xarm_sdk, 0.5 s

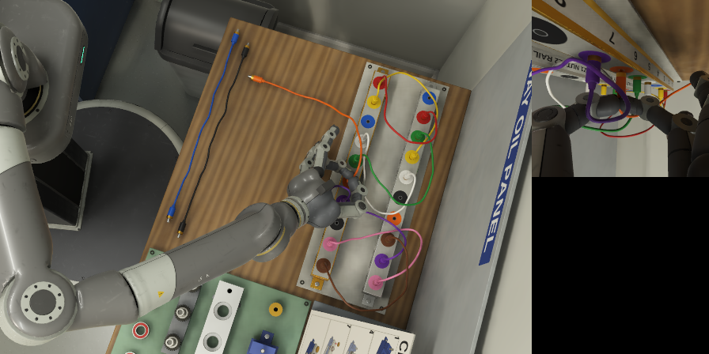R 689 -35 67, 62 56 -55, -67 74 0, 0, tips 0 -12 158, 30 95 176, 0 8 162, -30 95 176. Base. Camera 543 -364 1408, -2 23 -97, 99 10 0
arm.set_servo_cartesian([689.4, -34.9, 67.2, -179.7, 56.3, -137.4])
arm.set_gripper_position(0)
arm.move_thumb(0.0, -12.5, 157.8)
arm.move_index(30.3, 94.9, 176.0)
arm.move_middle(0.0, 7.6, 161.6)
arm.move_ring(-30.3, 95.1, 176.2)
base.move(0.0, 0.0, 0.0)

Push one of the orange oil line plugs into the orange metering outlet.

arm.set_servo_cartesian([688.0, -34.6, 50.6, -180.2, 55.9, -137.7])
arm.move_thumb(0.0, -4.1, 153.1)
arm.move_index(30.3, 94.6, 176.2)
arm.move_middle(0.0, -8.9, 151.2)
arm.move_ring(-30.3, 95.1, 175.8)
